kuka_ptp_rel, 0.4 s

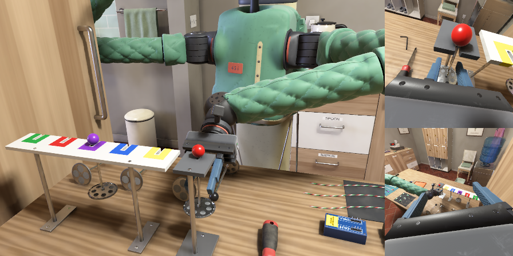R joints 90 58 -30 136 -100 78 32, 538 -203 565, 80 54 -26, 59 -77 22, 110. L joints 104 41 -111 116 -151 75 100, 867 143 136, 88 13 -45, 14 -99 0, 36. Torso joints 519. Camera 1350 398 495, -81 -44 -39, -46 89 -5

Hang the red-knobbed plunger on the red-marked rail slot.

L: PTP_REL {A1 -0.12, A2 0.09, A3 0.17, A4 -0.07, A5 -0.09, A6 -0.20, A7 0.21}
L: GRIP(0.0)
